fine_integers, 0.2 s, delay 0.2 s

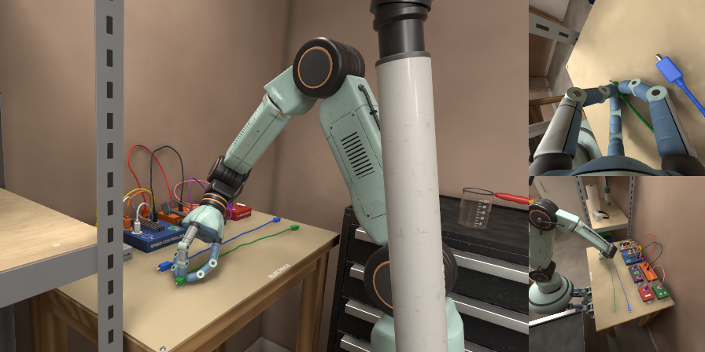R 362 118 17, -17 69 -71, 17 -69 -71, 7, tips 0 -8 143, 12 4 145, -12 4 145. Base. Camera -112 595 356, 53 -83 -19, -83 -55 8
36231,11772,1716,-23408,-2820,1236,659,0,-825,14273,1242,390,14479,-1202,383,14482,0,0,0

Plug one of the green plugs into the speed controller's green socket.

36649,11403,4277,-23699,-3070,1264,42,0,-282,13984,-554,-109,13480,598,-116,13482,-11,9,-2
